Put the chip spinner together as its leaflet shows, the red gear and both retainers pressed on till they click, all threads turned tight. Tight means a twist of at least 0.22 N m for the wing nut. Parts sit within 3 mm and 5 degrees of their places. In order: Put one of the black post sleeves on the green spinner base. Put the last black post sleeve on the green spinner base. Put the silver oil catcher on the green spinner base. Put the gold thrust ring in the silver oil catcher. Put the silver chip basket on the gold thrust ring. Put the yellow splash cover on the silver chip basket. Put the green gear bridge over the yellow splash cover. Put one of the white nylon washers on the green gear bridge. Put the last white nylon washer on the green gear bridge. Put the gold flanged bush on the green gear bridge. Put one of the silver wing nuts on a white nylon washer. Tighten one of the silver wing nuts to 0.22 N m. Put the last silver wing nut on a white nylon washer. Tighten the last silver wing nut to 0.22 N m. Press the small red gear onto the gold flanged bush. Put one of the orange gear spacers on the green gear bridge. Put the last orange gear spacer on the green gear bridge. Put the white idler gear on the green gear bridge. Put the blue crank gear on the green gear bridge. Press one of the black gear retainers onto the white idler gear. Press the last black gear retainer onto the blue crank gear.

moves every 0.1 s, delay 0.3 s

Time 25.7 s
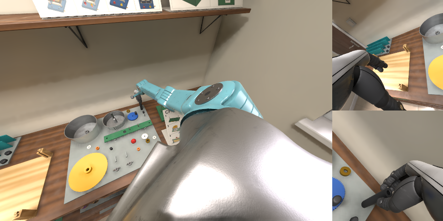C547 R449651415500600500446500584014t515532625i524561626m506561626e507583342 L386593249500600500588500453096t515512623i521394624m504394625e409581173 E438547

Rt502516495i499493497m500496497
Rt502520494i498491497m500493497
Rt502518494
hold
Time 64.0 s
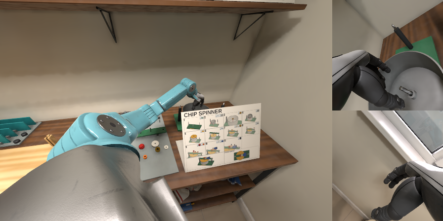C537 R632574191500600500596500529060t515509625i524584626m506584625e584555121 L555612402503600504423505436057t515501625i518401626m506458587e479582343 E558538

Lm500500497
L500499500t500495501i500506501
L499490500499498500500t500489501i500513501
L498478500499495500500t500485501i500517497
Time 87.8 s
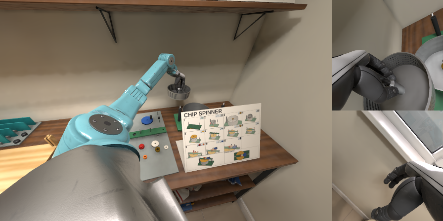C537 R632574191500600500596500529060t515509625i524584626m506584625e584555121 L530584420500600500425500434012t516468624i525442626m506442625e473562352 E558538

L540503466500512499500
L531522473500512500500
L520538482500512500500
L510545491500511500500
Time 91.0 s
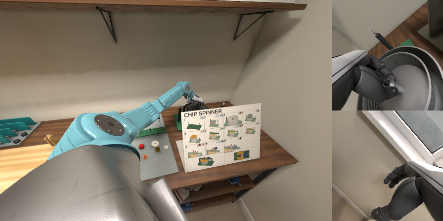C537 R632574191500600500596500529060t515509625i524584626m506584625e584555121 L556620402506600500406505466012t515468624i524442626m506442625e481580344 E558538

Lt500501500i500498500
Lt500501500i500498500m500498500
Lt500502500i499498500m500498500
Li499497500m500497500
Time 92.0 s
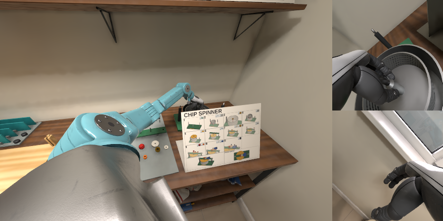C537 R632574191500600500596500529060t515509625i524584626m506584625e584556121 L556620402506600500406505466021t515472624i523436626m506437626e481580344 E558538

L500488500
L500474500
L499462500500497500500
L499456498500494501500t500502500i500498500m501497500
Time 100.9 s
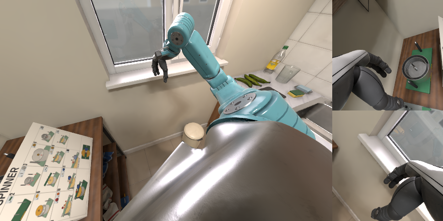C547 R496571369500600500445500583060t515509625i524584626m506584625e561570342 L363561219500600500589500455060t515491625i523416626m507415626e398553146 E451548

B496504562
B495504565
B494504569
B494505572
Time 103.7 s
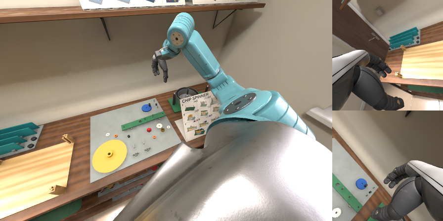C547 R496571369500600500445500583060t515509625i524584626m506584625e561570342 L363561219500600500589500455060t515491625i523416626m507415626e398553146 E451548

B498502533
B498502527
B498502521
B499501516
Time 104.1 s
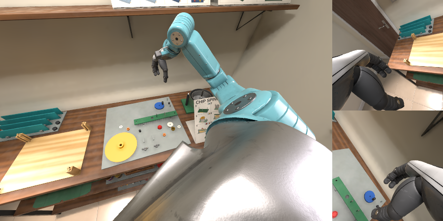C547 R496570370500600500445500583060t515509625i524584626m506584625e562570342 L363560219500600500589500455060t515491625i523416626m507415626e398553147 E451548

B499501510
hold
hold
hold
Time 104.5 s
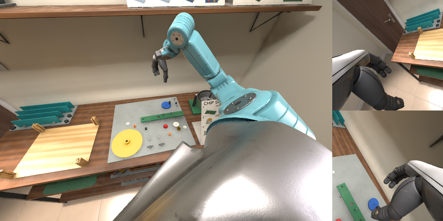C547 R496570370500600500445500583060t515509625i524584626m506584625e563571342 L363561219500600500589500455060t515491625i523416626m507415626e397553149 E451548

R493509498500499500500t500505500i500497500m500495500e506497500
R484520496500497500500e510493500
R478529493500495500500m500496500e507497499
R473535492500494500500t500501500i500500499m500499500e497509497
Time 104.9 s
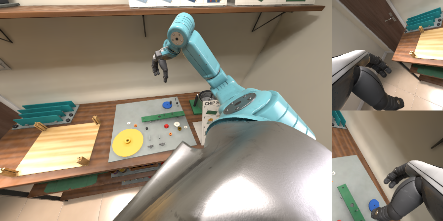C547 R495572369500600500444500583059t515509625i524584626m506583625e564570342 L363560219500600500589500455060t515491625i523416626m507415626e397553149 E451548

R470539491500494500500t500506499i500497499m500497499
R468541490500494501500t500501500i500499500m500499500
R468542490500494501500t501507499i500496500m500496499
R468542489501493501500t500498500i500499500m500501500
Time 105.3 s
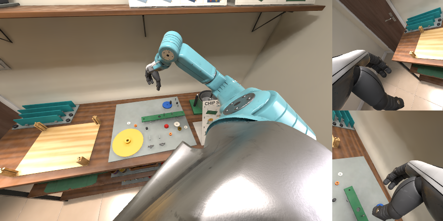C547 R484586366501600500438501578051t515514625i524581625m506579625e563572341 L363560219500600500589500455060t515491625i523416626m507415626e397553149 E451548

R469542488501493500500e480527487
R470543487500493500500i500501500
R471544485500494500500
R473544482500494501500
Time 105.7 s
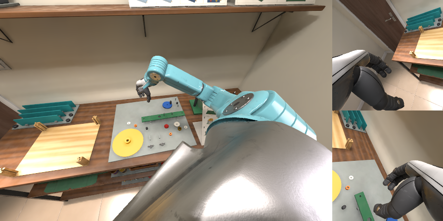C547 R471603362500600500431500572047t515516624i523578625m506578625e555583337 L363560219500600500589500455060t515491625i523416626m507415626e397553149 E451548

R475543480501493501500
R477543479501493501500
R478543478500494500500
R479544477500494500500
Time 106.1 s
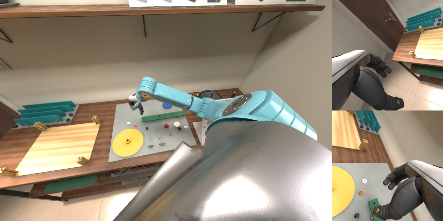C547 R459621354500600500424500565050t515514624i524579625m506579625e548592331 L363560219500600500589500455060t515491625i523416626m507415626e397553149 E451548

R478543477500494501500
R478542477500494501500
R478537479500494500500
R479532481501495500500
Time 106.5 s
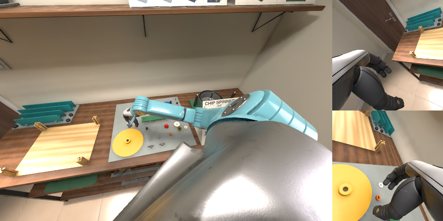C547 R450640345500600500419500558050t515514624i524579625m506579625e543599323 L363560219500600500589500455060t515491625i523416626m507415626e397553149 E451548

R481524485501497501500
R485517489
R491509494
hold
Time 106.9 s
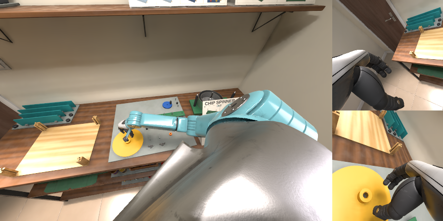C547 R442653337500600501415500552050t515514624i524579625m506579625e535603317 L363560219500600500589500455060t515491625i523416626m507415626e397553149 E451548

hold
hold
R501510501499500500500
R501520501
R501523500
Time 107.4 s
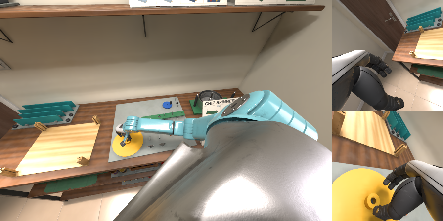C547 R439656336499600501415499552050t515514624i524579625m506579625e533604316 L363560219500600500589500455060t515491625i523416626m507415626e397553149 E451548

R500520499
R500516499
R500512500
R500508500
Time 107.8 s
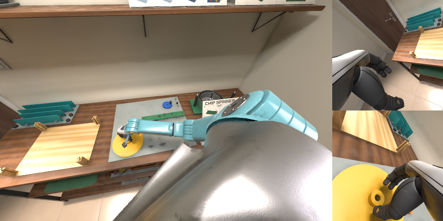C547 R439663336500600500415500552050t515514624i524579625m506579625e532605314 L363560219500600500589500455060t515491625i523416626m507415626e397553149 E451548

R500505500
R500503500
R500502500
hold
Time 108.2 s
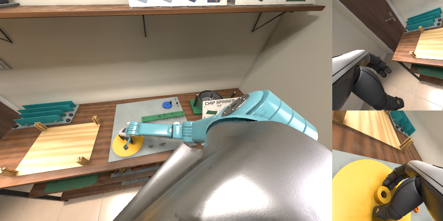C547 R439668336499600500415499552050t515514624i524579625m506579625e531605313 L363560219500600500589500455060t515491625i523416626m507415626e397553149 E451548

Rt500504500i500497500m500498500
Rt500506500i500495500m500496500
hold
Ri500495500m500496500
Rt501505500i500495500m500496500
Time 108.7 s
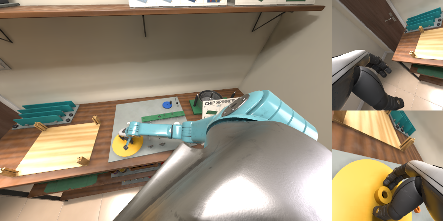C547 R439668336499600500415500552048t515515624i524577625m506577625e531605313 L363560219500600500589500455060t515491625i523416626m507415626e397553149 E451548

Ri500495500m500496500
Rt501505500i500495500m500496501
Rt501505500i500495500m500496501
Rt500506500i500495500m500496500
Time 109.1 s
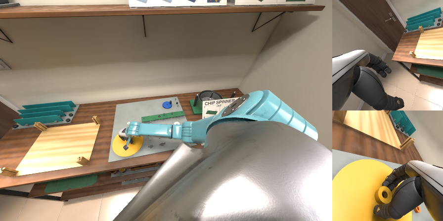C547 R439668336500600500415500552040t515517624i524571625m506572625e531605313 L363560219500600500589500455060t515491625i523416626m507415626e397553149 E451548

Rt500506500i500501500m500495500
Rt500506500i500501500m500494500
Rt500507500m500499500
Rt500507500
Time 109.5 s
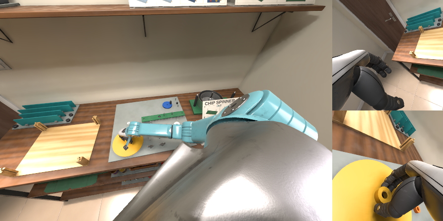C547 R439668336499600500415500552033t515520625i524568626m506568625e531605313 L363560219500600500589500455060t515491625i523416626m507415626e397553149 E451548

Rt501506498i500497499m500497498
Rt501513497i499493498m500492497
Rt502520494i499490497m500488495
Rt502520495i499490498
Rm499489496
hold
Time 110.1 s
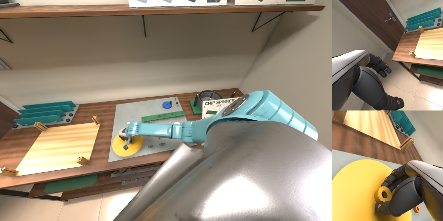C547 R439668336499600500415500552028t515524624i524567625m506566625e531605313 L363560219500600500589500455060t515491625i523416626m507415626e397553149 E451548

hold
R501489500500501500500t502520495
R503475501500504500500
R507461505500508501500
R515457510500511500500e514495510
R526461517500512499500
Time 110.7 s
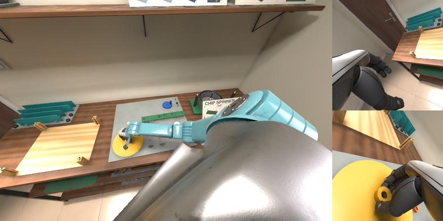C547 R440663336499600500416500554027t515524624i524567625m506566625e532605313 L363560219500600500589500455060t515491625i523416626m507415626e397553149 E451548

R535468524500513499500
R542478527500513500500
R545484529500514500500
R547488530500514499500
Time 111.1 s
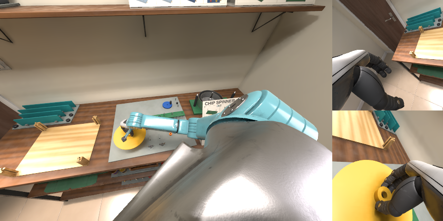C547 R450647342499600500426500567027t515524624i524567625m506566625e541603317 L363561219500600500589500455060t515491625i523416626m507415626e397553149 E451548

R547489530500514499500
R547489530500513500500
R547488530500513500500
R547488530500514499500e531483507
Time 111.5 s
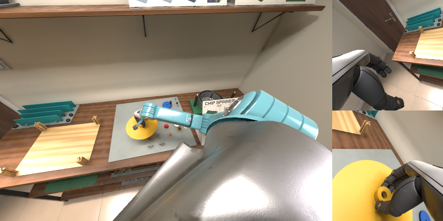C547 R469642355499600500441500581027t515524624i524567625m506566625e555600320 L363561219500600500589500455060t515491625i523416626m507415626e397553149 E451548

R547489529500514499500e530481506
R546489529500513499500
R547489528500513499500
R548488528500514500500
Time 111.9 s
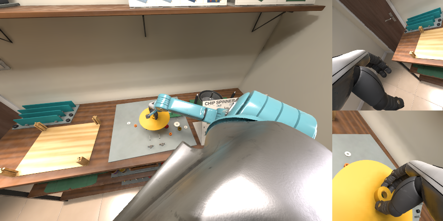C547 R488637367499600500458500591027t515524624i524567625m506566625e569593322 L363560219500600500589500455060t515491625i523416626m507415626e397553149 E451548

R548488527500514500500
R548488527500514499500t500520494m500491497
R548489527500514499500
R549489526500513499500
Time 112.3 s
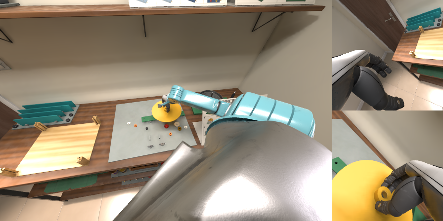C547 R508632379499600500476500597027t515524624i524567625m506566625e580585322 L363561219500600500589500455060t515491625i523416626m507415626e397553149 E451548

R549488525500513499500
R549488525500513499500
R549488525500514499500e512490496
R550488524501514500500e510491496
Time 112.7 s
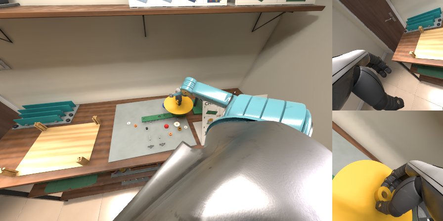C547 R529627389500600499495501600027t514525624i524567625m506566625e588579320 L363561219500600500589500455060t515491625i523416626m507415626e397553149 E451548

R550488524501514500500
R550489523500514499500
R550489522500513499500
R550488523500513499500
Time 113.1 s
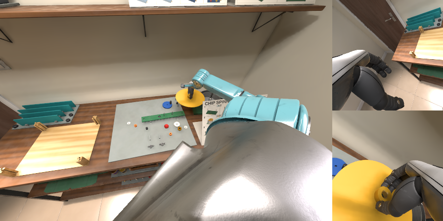C547 R549623400499600500515500599027t514525624i524567625m506566625e592575318 L363561219500600500589500455060t515491625i523416626m507415626e397553149 E451548

R550488523500514499500
R550491524500514499500e499488511
R549496523500513500500e497488512
R544505522500512499500e493490514
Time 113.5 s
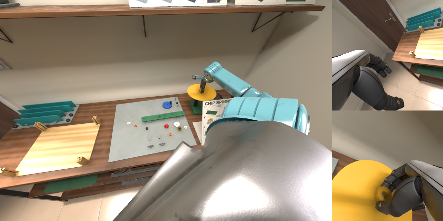C547 R570618409500600499534501594027t514525624i524567625m506566625e593573320 L363561219500600500589500455060t515491625i523416626m507415626e397553149 E451548

R537513519501511499500e491493514
R527518514501507499500
R517517509t502519495i498490497
R508511504
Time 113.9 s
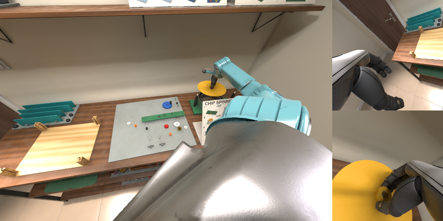C547 R589620418499600499550502586027t514525624i524567625m506566625e590568325 L363560219500600500589500455060t515491625i523416626m507415626e397553149 E451548

hold
R500500500
hold
hold
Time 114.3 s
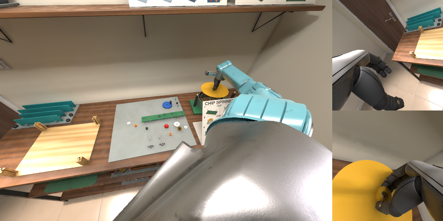C547 R594624421500600499552501585027t515525624i523567625m506566625e588569327 L363560219500600500589500455060t515491625i523416626m507415626e397553149 E451548

hold
hold
R499500500
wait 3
R500508500502500501500
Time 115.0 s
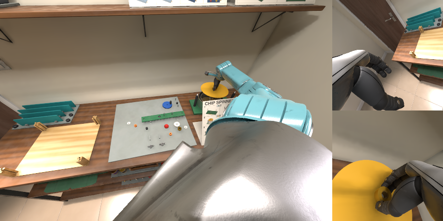C547 R593624421500600499552501585027t515525624i523567625m506566625e588569327 L363560219500600500589500455060t515491625i523416626m507415626e397553149 E451548

R499516499503500502500
R499517499502500502500
R500510500
R500507500
R500506500
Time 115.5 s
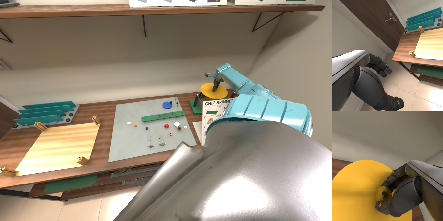C547 R593629421498600502552499585027t515525624i523567625m506566625e588572326 L363560219500600500589500455060t515491625i523416626m507415626e397553149 E451548

R500505500
R500504500
R500502500
hold
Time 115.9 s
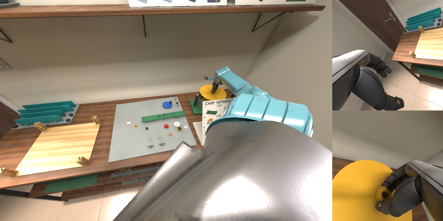C547 R593632421498600502552499585027t515525624i523567625m506566625e587573326 L363560219500600500589500455060t515491625i523416626m507415626e397553149 E451548

hold
R500508500
R500517500
R500521500
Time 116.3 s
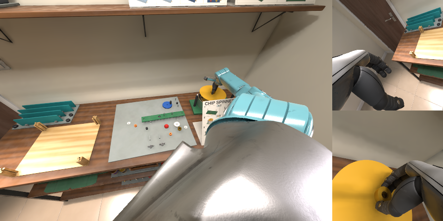C547 R593633421498600502552499585027t515525624i523567625m506566625e586573326 L363560219500600500589500455060t515491625i523416626m507415626e397553149 E451548

R500519500
R500515500
R500511500
R500508500
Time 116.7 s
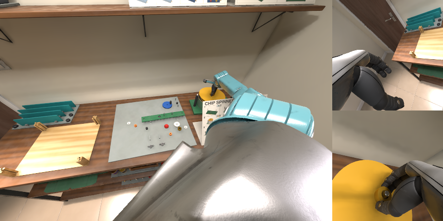C547 R593640421498600502552500585027t515525624i523567625m506566625e583576327 L363560219500600500589500455060t515491625i523416626m507415626e397553149 E451548

R500506500t500514497i499492498m500493498
Rt500505499i500497499m500497499
Rt500499500i500501500m500501500
Rt500499500i500502500m500502500
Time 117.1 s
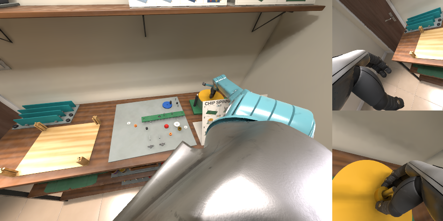C547 R593644421498600502552499585027t515525624i523567625m506566625e581577328 L363560219500600500589500455060t515491625i523416626m507415626e397553149 E451548

Rt500499500i500502500m500502500
Rt500498500i500502500m500503500
Rt500497500i500502500m500503500
Rm500503500
Rt500497500
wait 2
Rm500501501
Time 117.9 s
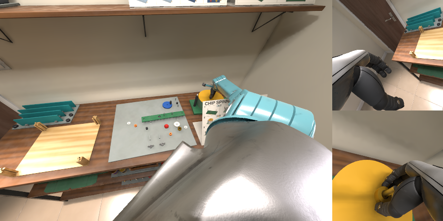C547 R593644421498600502552499585036t515520624i524571625m506571625e581577328 L363560219500600500589500455060t515491625i523416626m507415626e397553149 E451548

hold
hold
R500492500t500501500
R500484500t500502500
R500485501i500501500m500501500
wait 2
Rt500501500m501500499
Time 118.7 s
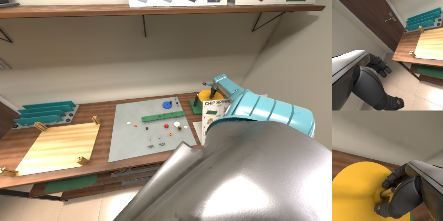C547 R593640421498600502552499585036t515520624i524571625m506571626e583576327 L363560219500600500589500455060t515491625i523416626m507415626e397553149 E451548

R500500500
Rt501500500i500502500m500499499
Rt500492502i499510502m499490494
Rt500480502i496522502m498476477
Rt500471500i494526500m499475462
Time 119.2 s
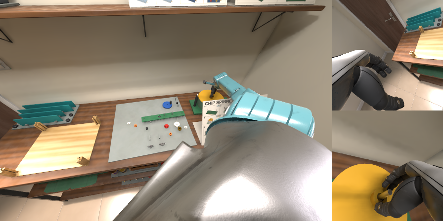C547 R593640421498600502552499585035t515522624i524572626m507572625e583576327 L363560219500600500589500455060t515491625i523416626m507415626e397553149 E451548

Rt500474497i493523496m502484461
Ri495513496m502494472
Rm500499488
Rm500499494
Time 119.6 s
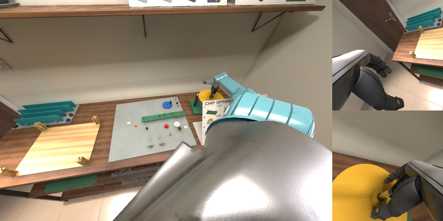C547 R593640421498600502552499585058t515499626i519596627m505547596e583576327 L363560219500600500589500455060t515491625i523416626m507415626e397553149 E451548

hold
R498494500501502501500t500504501i499494501
R495483500501505501500
R485476499501507502500t501506501i500494501
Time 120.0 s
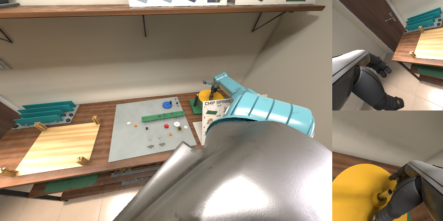C547 R593640421498600502552499585071t515488623i516604624m506544576e583576327 L363560219500600500589500455060t515491625i523416626m507415626e397553149 E451548

R470476500502509503500t500504501i500502500m500500499e502496501
R458484499502511503500t500510502i500498500m500500498
R450493500502512503500t500502500i500503498m500500499
R447500498502512503500t500506501i500499501
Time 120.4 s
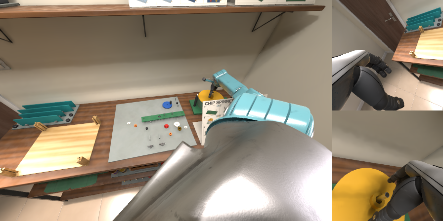C547 R589633421496600504558499581061t515493624i515594627m506544575e585575326 L363560219500600500589500455060t515491625i523416626m507415626e397553149 E451548

R445502497503512503500t500497499i500503499m500500501
R446504493503512503500t500498499
R446504489503512503500
R448504485503512503500
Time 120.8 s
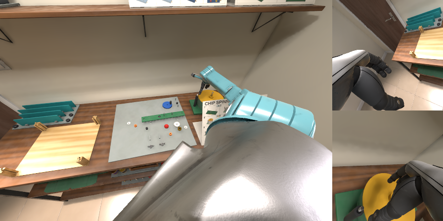C547 R568630420493599509572499570056t515499625i515596626m506544574e577579329 L363561219500600500589500455060t515491625i523416626m507415626e397553149 E451548

R449504480503512503500
R452504475503512503500
R454504471503512502500e476517494
R455505468503512502500e475516493
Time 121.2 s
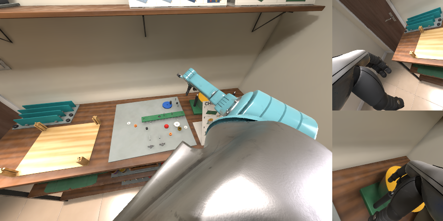C547 R546632415491598515583499556059t515497624i515597626m506544574e565587330 L363561219500600500589500455060t515491625i523416626m507415626e397553149 E451548

R456507467503512502500
R458513468503512502500
R460521470504512501500
R466528476504511501500
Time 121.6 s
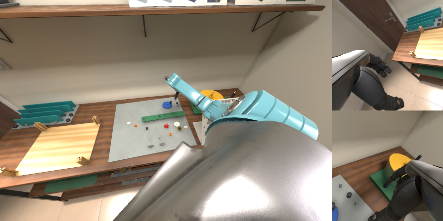C547 R526633403491597522591500541059t515496624i515597626m506544574e554594327 L363560219500600500589500455060t515491625i523416626m507415626e397553149 E451548

R473533483503510501500
R481532489502507501500
R487528493
R494519496500501500500
